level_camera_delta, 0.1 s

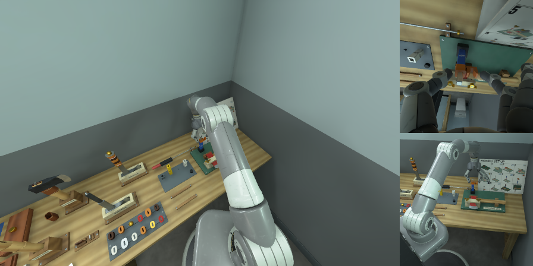R 19 750 654, 18 96 -20, 78 -2 63, 63, tips 0 -44 176, 30 119 162, 0 42 178, -30 119 161. Base. Camera 917, 0 73 68, 100 0 0

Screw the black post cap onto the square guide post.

R500479494500496500481t500512500i500506495m500488500r500505495 B500500500
